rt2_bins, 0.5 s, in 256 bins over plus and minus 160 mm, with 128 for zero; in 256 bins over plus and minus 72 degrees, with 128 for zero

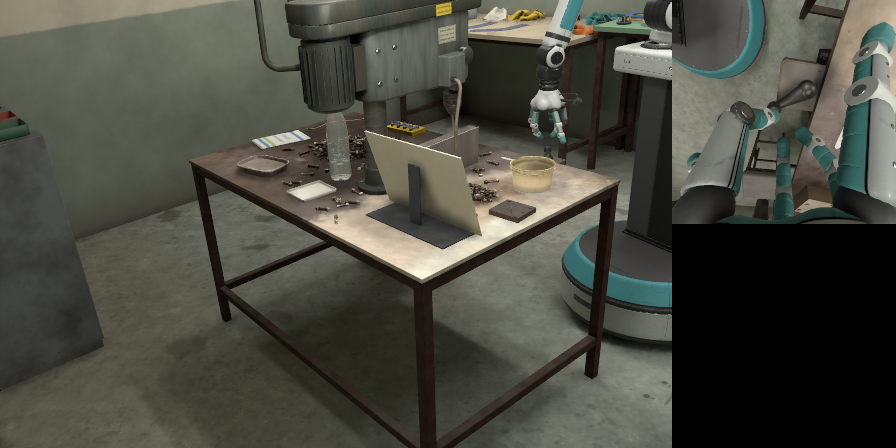R 455 -98 67, 0 0 -100, 81 -58 0, 29, tips 0 -22 146, 109 -36 133, 13 18 147, -14 18 147, -111 -36 131. Base. Camera 1908 1384 728, -37 -83 -42, -89 45 -9

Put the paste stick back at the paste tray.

0 211 152 127 128 129 199 208 128 128 128 128 128 128 128 128 128 128 128 128 128 128 128 128 128 128
